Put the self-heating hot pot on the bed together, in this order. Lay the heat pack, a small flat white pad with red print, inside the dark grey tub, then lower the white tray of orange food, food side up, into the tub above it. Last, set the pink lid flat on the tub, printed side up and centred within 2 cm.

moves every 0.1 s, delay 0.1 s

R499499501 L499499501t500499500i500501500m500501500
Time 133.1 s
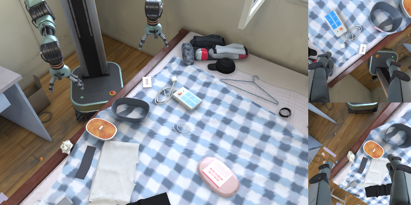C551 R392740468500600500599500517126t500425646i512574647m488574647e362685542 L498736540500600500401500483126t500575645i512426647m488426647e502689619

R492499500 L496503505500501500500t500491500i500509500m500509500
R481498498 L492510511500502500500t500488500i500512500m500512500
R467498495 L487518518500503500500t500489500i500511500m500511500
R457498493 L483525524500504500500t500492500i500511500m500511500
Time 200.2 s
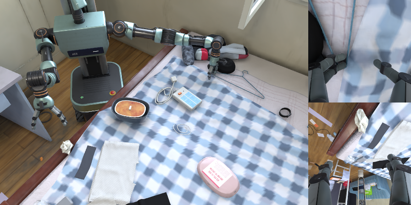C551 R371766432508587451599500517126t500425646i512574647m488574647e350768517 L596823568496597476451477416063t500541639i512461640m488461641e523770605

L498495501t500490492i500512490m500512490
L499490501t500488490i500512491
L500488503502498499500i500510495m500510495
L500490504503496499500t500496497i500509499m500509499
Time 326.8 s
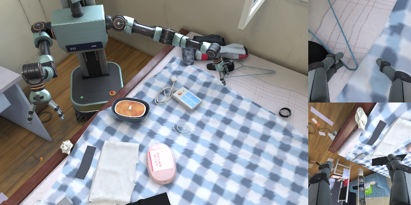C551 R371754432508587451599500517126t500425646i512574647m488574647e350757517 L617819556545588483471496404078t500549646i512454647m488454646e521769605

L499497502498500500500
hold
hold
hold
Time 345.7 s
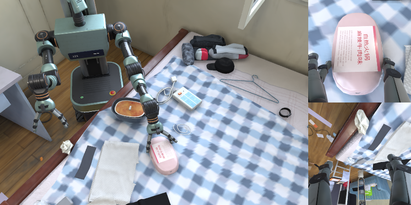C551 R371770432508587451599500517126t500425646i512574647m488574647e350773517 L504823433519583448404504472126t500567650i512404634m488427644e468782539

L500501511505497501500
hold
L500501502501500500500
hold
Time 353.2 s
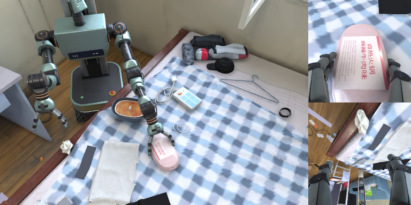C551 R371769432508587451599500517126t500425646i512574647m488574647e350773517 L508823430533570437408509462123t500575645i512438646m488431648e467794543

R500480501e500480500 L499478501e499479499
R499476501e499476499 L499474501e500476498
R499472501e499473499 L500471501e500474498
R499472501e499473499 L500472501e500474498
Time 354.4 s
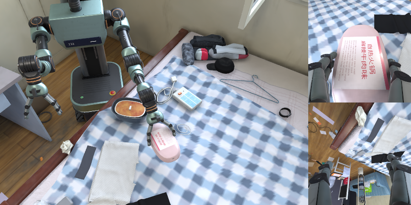C551 R371742432508587451599500517126t500425646i512574647m488574647e350746517 L508796430533570437408509462123t500575645i512439647m488432648e467768542

R499476501e500477500 L500476502e500476499
R499478501e500478500 L499477501e499476499
R499478501e500478500 L499477501e500476499
R500478501e500478500 L499477501e500476499
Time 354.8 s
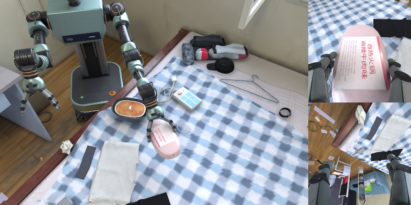C551 R371733432508587451599500517126t500425646i512574647m488574647e350737517 L508787430533570437408509462123t500575645i512439647m488432648e467759543

R500476501e500477500 L499476501e500475499
R500478502e500478500 L499477501e500476499
R499479501e500479500 L499479501e500477499
R499480501e499479500 L500479502e500478499
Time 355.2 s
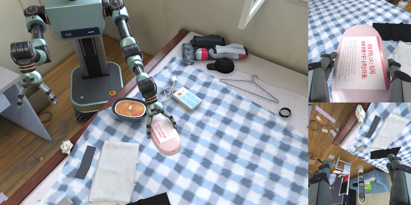C551 R371724432508587451599500517126t500425646i512574647m488574647e350728517 L508778430533570437408509462123t500575645i512439647m488432648e467750542

R499478501e499478500 L500478502e500477499
R499478502e500478500 L500477502e500476499
R499480502e500479500 L499479501e499476499
R499482501e500481500 L499481501e499477499
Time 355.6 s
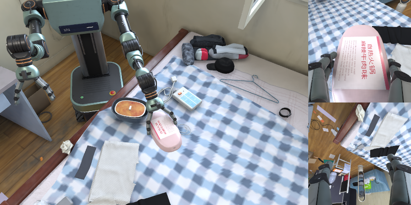C551 R371716432508587451599500517126t500425646i512574647m488574647e350720517 L508769430533570437408509462123t500575645i512439647m488432648e467742543

R500485501e500484500 L499485501e499479499
R500490501 L499490502e500486499
hold
hold
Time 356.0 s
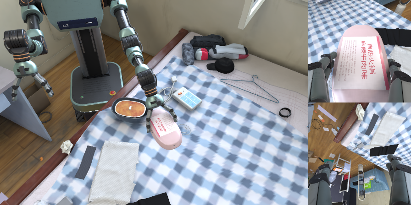C551 R371711432508587451599500517126t500425646i512574647m488574647e350714517 L508764430533570437408509462123t500575645i512439647m488432648e467735543

hold
L497499505502503499500
L494501509505506499500
L492505513508510499500
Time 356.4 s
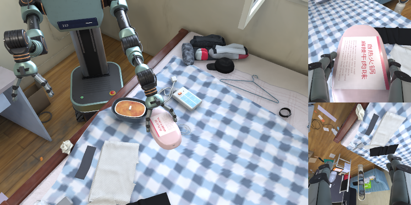C551 R371711432508587451599500517126t500425646i512574647m488574647e350714517 L508765431532571437407511465123t500575645i512439647m488432648e467735543

L491506514509512499500
R499499501 L490507516510514499500
L488508517511515499500
L488508517510515499500
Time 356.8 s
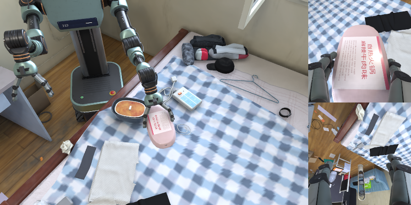C551 R371711432508587451599500517126t500425646i512574647m488574647e350714517 L504768437522579443403516484123t500575645i512439647m488432648e468738545

L488508516509515500500
L489508517509516500500
L489508517509516500500
L489508517508517501500
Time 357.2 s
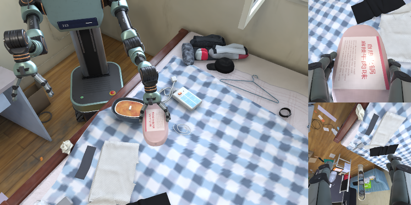C551 R371711432508587451599500517126t500425646i512574647m488574647e350714517 L499772443511586450402518509123t500575645i512439647m488432648e469741547

L488508516507517501500
L488508517507517502500
L489508517507517502500
L490508517506517502500
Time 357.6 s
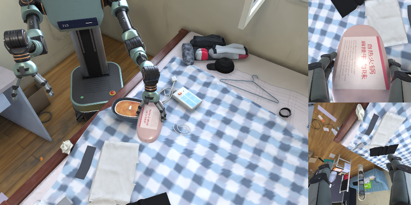C551 R371711432508587451599500517126t500425646i512574647m488574647e350714517 L494777450498591458407514534123t500575645i512439647m488432648e471743548

L489508516505517502500
L488509517504517503500
L488509517504517503500
L489509517504518504500
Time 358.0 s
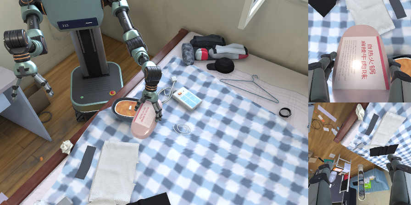C551 R371711432508587451599500517126t500425646i512574647m488574647e350714517 L489781457486593467418508557123t500575645i512439647m488432648e473744550

L489508516503518504500
L489509516502517504500
L489509516502517505500
L489508516501517505500
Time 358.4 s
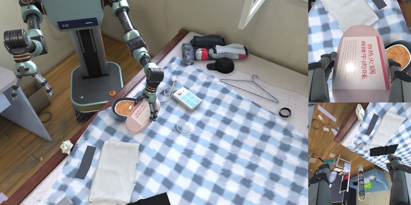C551 R371711432508587451599500517126t500425646i512574647m488574647e350714517 L485785464473593476435501576123t500575645i512439647m488432648e474746552

L488508517501518505500
L488509517500517506500
L489509517500517507500
L489510517499517507500
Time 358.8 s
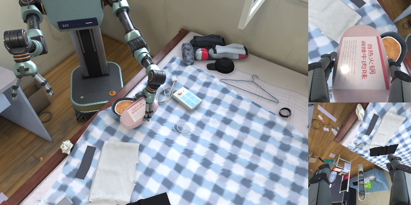C551 R371711432508587451599500517126t500425646i512574647m488574647e350714517 L480789471461591485456496590123t500575645i512439647m488432648e475747554

L489509516498517507500
L488509516498516507500
L488509517498517508500
L488509517497516508500
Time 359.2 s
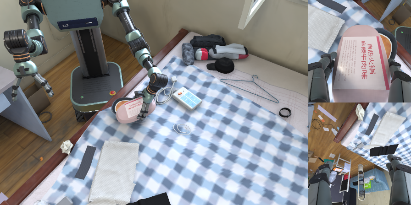C551 R371711432508587451599500517126t500425646i512574647m488574647e350714517 L475794478449586494479495598123t500575645i512439647m488432648e476749555

L489509517497516508500
L489509516496515509500
L488509516496515510500
L489509516496514509500
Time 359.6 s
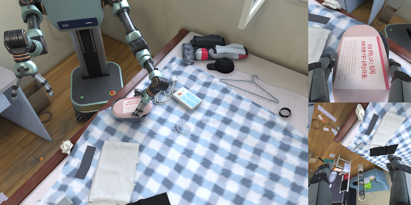C551 R371711432508587451599500517126t500425646i512574647m488574647e350714517 L470798484438579503503499600123t500575645i512439647m488432648e476751557

L490507514496512508500
L492506512496510507500
L494504509497507505500
L496501506498504503500
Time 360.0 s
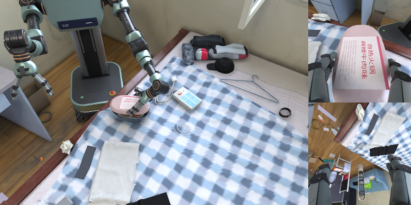C551 R371711432508587451599500517126t500425646i512574647m488574647e350714517 L467801490431571509519505598123t500575645i512439647m488432648e476752557

hold
hold
hold
L501506499500501499500
L501513498500502499500
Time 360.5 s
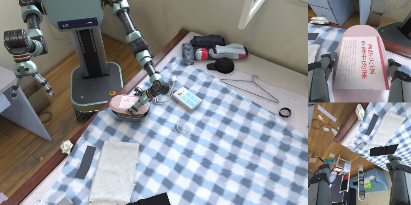C551 R371711432508587451599500517126t500425646i512574647m488574647e350714517 L466802491430570510521507598123t500575645i512439647m488432648e476752558

L500513498
L500508499500501500500
L500503500
hold
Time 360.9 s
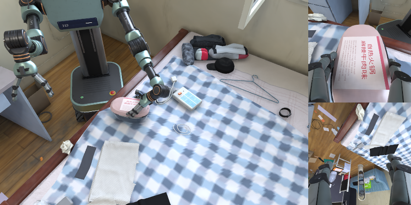C551 R371711432508587451599500517126t500425646i512574647m488574647e350714517 L467807489430570512523507597123t500576645i512439647m488432648e476747553

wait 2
Lt500493503i500509502m500503501
Lt500499500i500500501m500499500
Lt500501500i500499500m500498500
Lt500502499i500498500m500498500
Lt500503498i500497500m500497499
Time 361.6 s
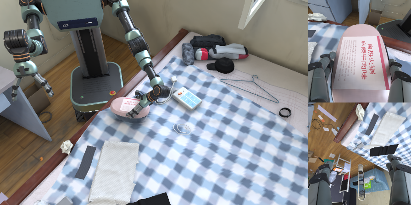C551 R371711432508587451599500517126t500425646i512574647m488574647e350714517 L467807489430571512523507597126t500578644i512436647m488429647e476746553

Lt500507496i500488499m500493497
Lt500516489i500476490m500483490
Lt500518487i500475487m500480488
Lt500509492i500483489m500486490
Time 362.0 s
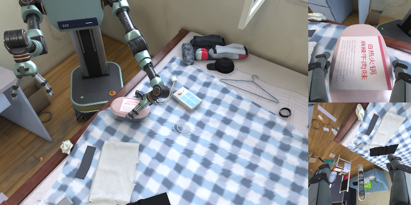C551 R371711432508587451599500517126t500425646i512574647m488574647e350714517 L467807489430571512523506597126t500589637i512419643m488418642e476746553

Lt500502498i500492494
Lm500497498
Lt500499501
L499496502
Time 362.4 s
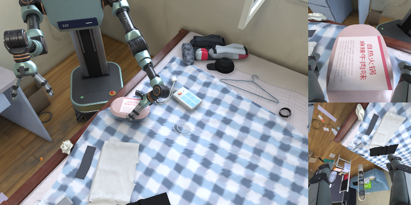C551 R371711432508587451599500517126t500425646i512574647m488574647e350714517 L467807489430571512523507597126t500595632i512407634m488407634e476746553

L499491502
L501484502
L503477501
L508474500
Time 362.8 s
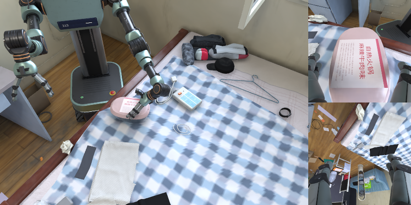C551 R371711432508587451599500517126t500425646i512574647m488574647e350714517 L468803489430571512523507597126t500594633i512407634m488407634e476748554

L515471499
L519473498
L519477499
L513484500
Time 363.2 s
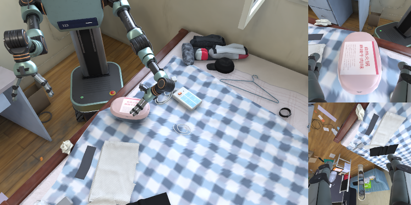C551 R371711432508587451599500517126t500425646i512574647m488574647e350714517 L474792488430571512523507597126t500594633i512407634m488407634e479743553

L506491501
hold
hold
hold
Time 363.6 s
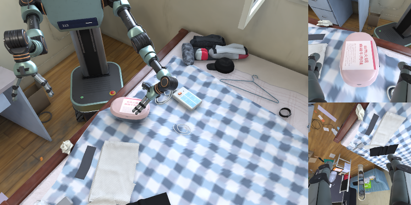C551 R371711432508587451599500517126t500425646i512574647m488574647e350714517 L477789488430571512523507597126t500594633i512407634m488407634e481739551

hold
hold
hold
hold
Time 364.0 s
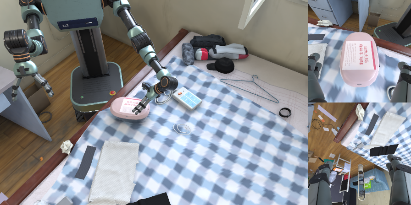C551 R371711432508587451599500517126t500425646i512574647m488574647e350714517 L477789488430571512523507597126t500594633i512407634m488407634e481739551

hold
hold
hold
hold
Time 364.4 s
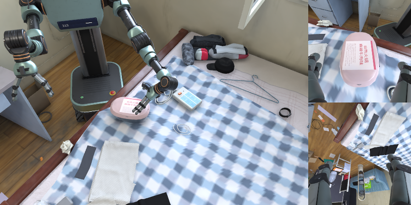C551 R371711432508587451599500517126t500425646i512574647m488574647e350714517 L477789488430571512523507597126t500594633i512407634m488407634e481739551

done
